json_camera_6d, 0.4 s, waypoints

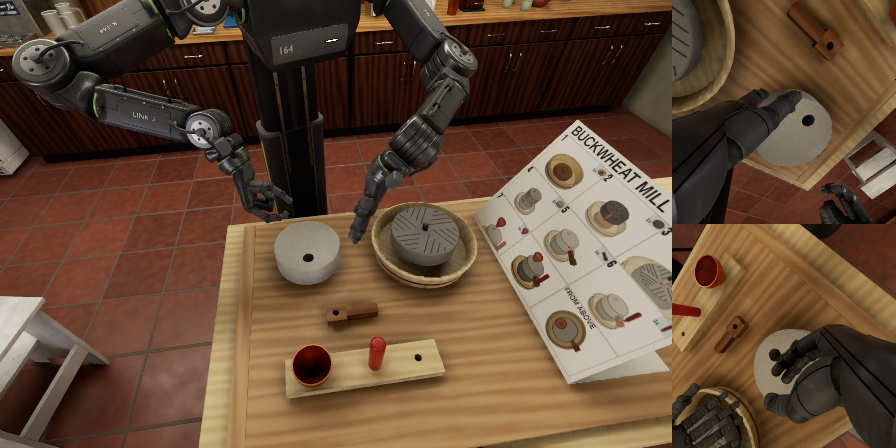R -103 -34 658, 94 30 18, -34 89 31, 17, tips 13 25 104, 20 54 105, 6 55 105, -9 34 56, -18 33 50. L -5 -27 642, -95 20 22, -30 -68 -67, 41, tips 58 -74 73, 29 -123 78, 4 -131 83, -19 -124 79, -41 -103 70. Base. Camera 633, -2 -69 -73
{"right": {"position": [-0.103, -0.034, 0.658], "rotation": [0.068, 0.349, -0.935, -0.343, 0.888, 0.307], "gripper": 0.017, "thumb": [0.013, 0.025, 0.104], "index": [0.020, 0.054, 0.105], "middle": [0.006, 0.055, 0.105], "ring": [-0.009, 0.034, 0.056], "little": [-0.018, 0.033, 0.050]}, "left": {"position": [-0.005, -0.027, 0.642], "rotation": [-0.016, 0.709, -0.705, -0.298, -0.676, -0.673], "gripper": 0.041, "thumb": [0.058, -0.074, 0.073], "index": [0.029, -0.123, 0.078], "middle": [0.004, -0.131, 0.083], "ring": [-0.019, -0.124, 0.079], "little": [-0.041, -0.103, 0.070]}, "base": [0.000, 0.000, 0.000]}

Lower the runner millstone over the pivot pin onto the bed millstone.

{"right": {"position": [-0.121, -0.036, 0.668], "rotation": [-0.164, 0.466, -0.870, -0.305, 0.815, 0.493], "gripper": 0.017, "thumb": [0.013, 0.024, 0.104], "index": [0.020, 0.055, 0.105], "middle": [0.006, 0.054, 0.105], "ring": [-0.009, 0.034, 0.056], "little": [-0.018, 0.033, 0.050]}, "left": {"position": [-0.017, -0.016, 0.651], "rotation": [-0.121, 0.722, -0.681, -0.293, -0.681, -0.671], "gripper": 0.041, "thumb": [0.058, -0.074, 0.073], "index": [0.029, -0.123, 0.078], "middle": [0.005, -0.132, 0.082], "ring": [-0.019, -0.124, 0.079], "little": [-0.041, -0.104, 0.069]}, "base": [0.000, 0.000, 0.000]}
